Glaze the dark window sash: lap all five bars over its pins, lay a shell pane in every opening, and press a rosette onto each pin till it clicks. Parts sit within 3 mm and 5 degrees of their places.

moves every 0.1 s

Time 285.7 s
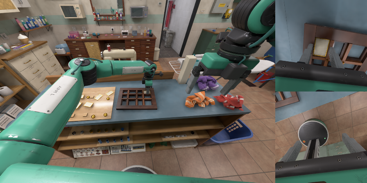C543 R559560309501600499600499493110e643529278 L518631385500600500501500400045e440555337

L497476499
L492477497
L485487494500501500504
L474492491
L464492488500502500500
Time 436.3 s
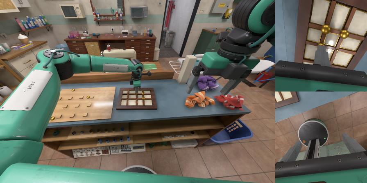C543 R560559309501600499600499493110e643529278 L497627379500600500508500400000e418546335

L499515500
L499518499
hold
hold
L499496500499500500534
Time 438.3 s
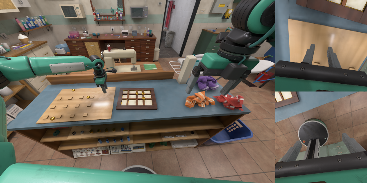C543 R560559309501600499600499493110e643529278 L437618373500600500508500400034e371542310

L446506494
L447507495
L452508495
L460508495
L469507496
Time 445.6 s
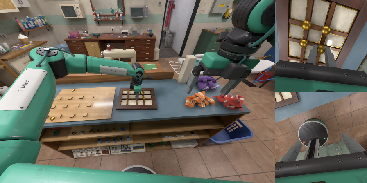C543 R560559309501600499600499493110e643529278 L498626366500600500508500400021e415544334

L499507499
L499505499
L499504499
L499503499
hold
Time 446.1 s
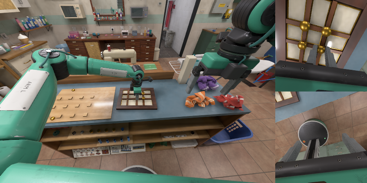C543 R560559309501600499600499493110e643529278 L498630367500600500508500400021e415545334

hold
L499501499500500500510
hold
hold
hold
L499494499
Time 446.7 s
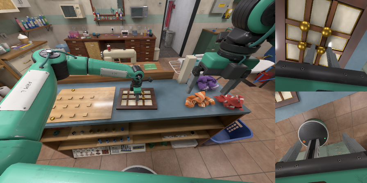C543 R560559309501600499600499493110e643529278 L498630366500600500508500400031e415546334

L498486499
L497484499500500500469
hold
hold
hold
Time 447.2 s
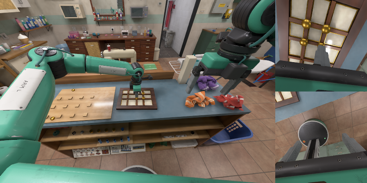C543 R560559309501600499600499493110e643529278 L497626366500600500508500400000e414543333

L500502499
L500506499
L499511499
L499515499
L499518499
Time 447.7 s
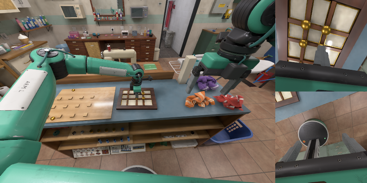C543 R560559309501600500600499493110e643529279 L497628367500600501508501400000e415545334

hold
hold
hold
hold
L498496499499500500534
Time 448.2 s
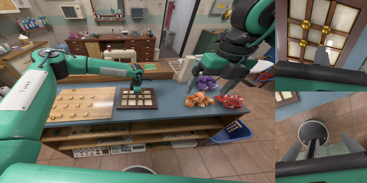C543 R560560309501600499600499493110e643529280 L498628368500600501508501400000e415545335

L497477499
L492473501
L484480500e488488495
L473490502
L464493505
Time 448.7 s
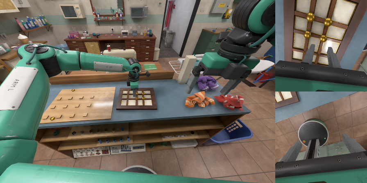C543 R560559309500600500600499493110e643529278 L491620367500600500508500400034e409540331

L453495508
L446494510
L443495509
L443496509e463500481
L443497509e465501480
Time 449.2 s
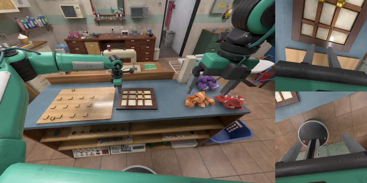C543 R560560309501600499600499493110e643529278 L465618372500600500508500400034e389540323

L443498510e468502480
L443499510
L444499509
L444500509
L443501509
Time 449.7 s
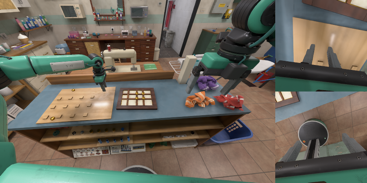C543 R560559309501600499600499493110e643529278 L435617378500600500508500400034e372543311

L444502509e480504482
L444502510
L444502510
L444504509
L444504509
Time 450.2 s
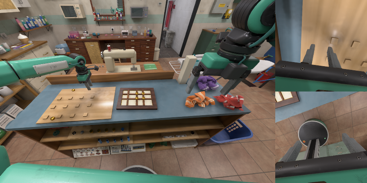C543 R560559309501600499600499493110e643529278 L406619383500600500508500400034e362546302

L444504509
L444505510e494505493
L446507509e497504497
L452506508
L459506506
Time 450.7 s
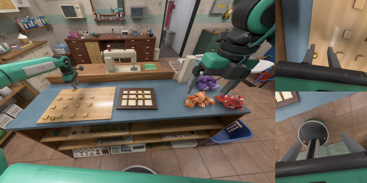C543 R560559309501600499600499493110e643529278 L377622388500600500508500400034e359549298

L468505505
L476505504
L485504502
L492503501
L497501500
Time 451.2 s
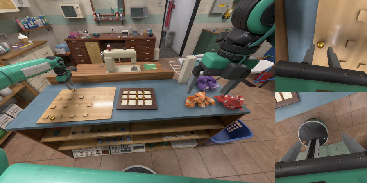C543 R560559309501600499600499493110e643529278 L366625390500600500508500400034e359552299

hold
hold
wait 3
L502498498
hold
L502499499
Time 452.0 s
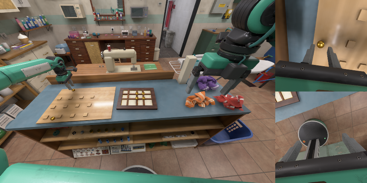C543 R560559309501600499600499493110e643529278 L366625390500600500508500400034e359552299

L501499499
hold
L500500499
L500506499
L500513500
L501515500
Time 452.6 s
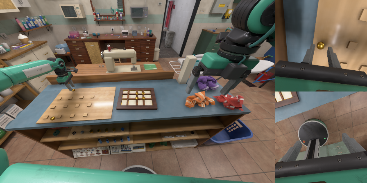C543 R560559309501600499600499493110e643529278 L365628390500600500508500400034e359553299

L501513500
L501507499
L501502499
hold
hold
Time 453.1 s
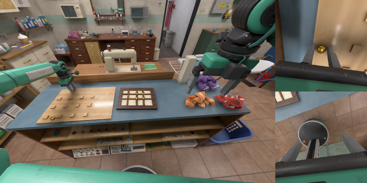C543 R560559309501600499600499493110e643529278 L366632390500600500508500400034e359555300

L500499499500499500466
hold
hold
hold
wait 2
L501486499
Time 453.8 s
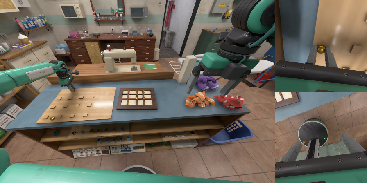C543 R560559309501600499600499493110e643529278 L365632390500600500509500400021e359555300

L502476498
L507476497
L514485495
L525489494e502492502
L535491492e502492501
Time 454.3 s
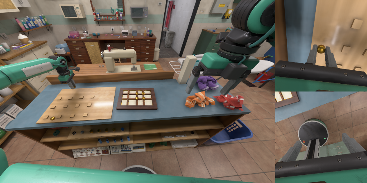C543 R560559309501600499600499493110e644529278 L373623389500600500509500400021e359551298

L545490490e503492502
L551490488e504493503
L554489487e506493506
L555491487e508492508
L554493488
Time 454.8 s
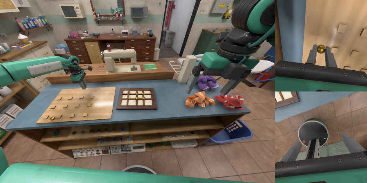C543 R560559309501600499600499493110e643529278 L400619383500600500509500400021e360547300

L554494488
L554495487
L554495487
L554496488e519493518
L555497488e522493520
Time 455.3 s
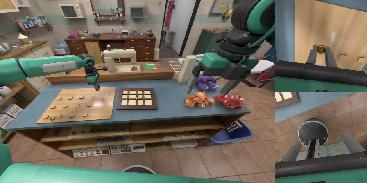C543 R560560309501600499600499493110e643529278 L428617377500600500509500400021e367544307

L554498487e523494520
L554499487e526494521
L554500487
L554501488
L554502488
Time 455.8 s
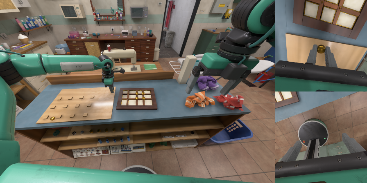C543 R560560309501600499600499493110e643529278 L456618371500600500509500400021e381541318

L552503488
L547503489e532498518
L540503490
L531503492
L523504494
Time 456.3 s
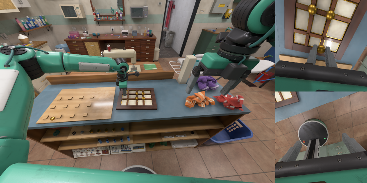C543 R560560309501600499600499493110e643529278 L477620367500600500509500400021e396540326

L515504496
L508503497
L503501498
hold
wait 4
L498499499
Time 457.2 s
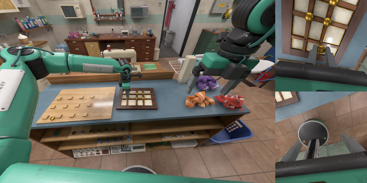C543 R560560309501600499600499493110e643529278 L481621366500600500509500400021e399541328

hold
hold
hold
L500508499
L500515499
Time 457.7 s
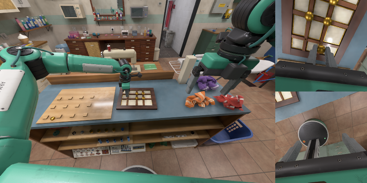C543 R560560309501600499600499493110e643529278 L480622366500600500509500400021e399541328

L499517499
L499513499
L500510499
L500507499
L499505499
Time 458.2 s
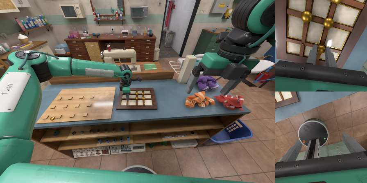C543 R560560309501600499600499493110e643529278 L480629366500600500509500400021e400545329

L499504499
hold
hold
L500501499500500500510
hold
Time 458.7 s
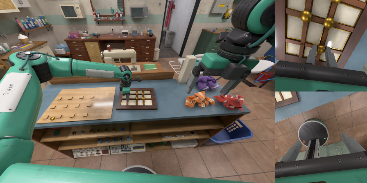C543 R560560309501600499600499493110e643529278 L480630366500600500509500400031e400546329

hold
hold
L499494499
L498486499
L498484499501500500469
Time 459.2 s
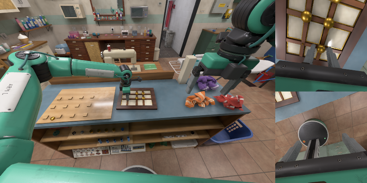C543 R560560309501600499600499493110e643529278 L480628366500600500509500400031e400545329

L499491499
L500497499500500500500
hold
hold
hold
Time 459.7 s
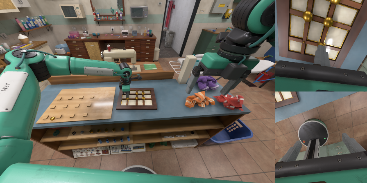C543 R560560309501600499600499493110e643529278 L480626366500600500509500400000e399544329

L499502499e503499501
L499507499
L500511499
L500515499
L499517499
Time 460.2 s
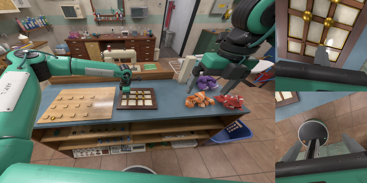C543 R560559309501600500600499493110e643529279 L480628367500600501509501400000e400544330

L499518499
hold
hold
hold
L499496499499500500534
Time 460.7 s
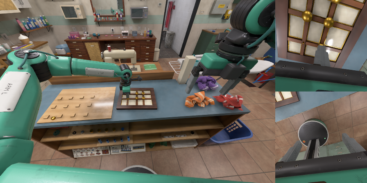C543 R560560310501600499600499493110e643529280 L480628367500600501509501400000e400544330

L498478498
L493473497
L486479492
L475489488
L465493487e469494483
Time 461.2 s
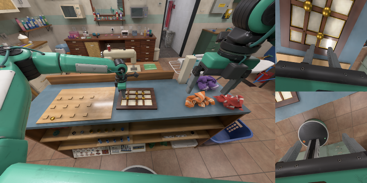C543 R560559309501600499600499493110e643529278 L473619363500600500509500400034e393540325

L455495485
L449495482
L446495480
L446496480
L446497480e460502463
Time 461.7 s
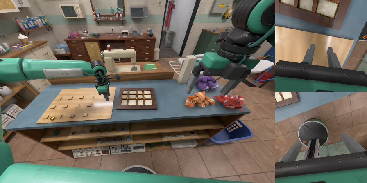C543 R560559309501600499600499493110e643529278 L450617355501600500509500400034e371540310

L446499480
L447499480
L447500480
L447501480500500501500
L447502480
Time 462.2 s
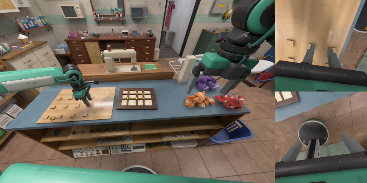C543 R560559309501600499600499493110e643529279 L419618344501600500509500400034e351546286

L447502480
L447503480
L447504481
L446505480
L447505480
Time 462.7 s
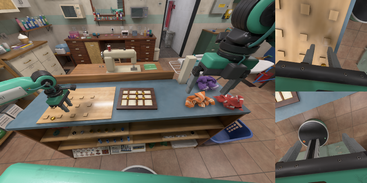C543 R560559309501600499600499493110e643529279 L391620334501600500509500400034e340557259

L449506481
L454506483
L461506485
L470506488e500512477
L477505490e500511483
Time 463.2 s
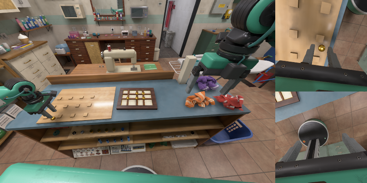C543 R560559309501600499600499493110e644529279 L370624327501600500509500400034e338565240

L485504494e500507490
L492503496
L497502498
hold
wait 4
L502498499
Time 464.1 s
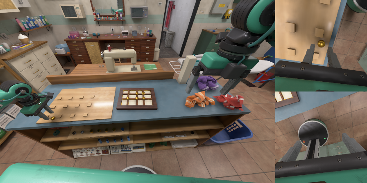C543 R560559309501600499600499493110e643529279 L367625325500600500509500400034e338567237

hold
hold
L501499500
hold
L501500499
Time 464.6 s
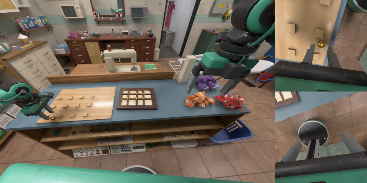C543 R560559309501600499600499493110e643529279 L367625326500600500509500400034e338567237

L501507498
L502515498
L501517499500501500500
L501513500
L501507499
